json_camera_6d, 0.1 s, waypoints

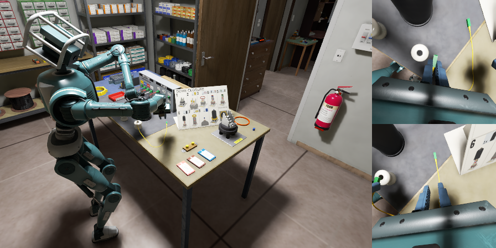R -156 -46 1429, -1 49 87, 99 -9 6, 20. L -309 -53 1453, 11 63 77, 91 24 -33, 8. Base. Camera 884, 3 -84 -55
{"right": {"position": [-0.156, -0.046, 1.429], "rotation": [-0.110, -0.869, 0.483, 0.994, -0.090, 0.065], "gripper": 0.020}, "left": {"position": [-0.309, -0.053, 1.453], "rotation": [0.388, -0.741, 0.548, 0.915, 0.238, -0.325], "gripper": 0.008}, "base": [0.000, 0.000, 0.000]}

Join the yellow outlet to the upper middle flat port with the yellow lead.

{"right": {"position": [-0.146, -0.040, 1.513], "rotation": [-0.061, -0.914, 0.400, 0.996, -0.029, 0.087], "gripper": 0.020}, "left": {"position": [-0.312, -0.055, 1.451], "rotation": [0.424, -0.733, 0.531, 0.898, 0.264, -0.352], "gripper": 0.000}, "base": [0.000, 0.000, 0.000]}
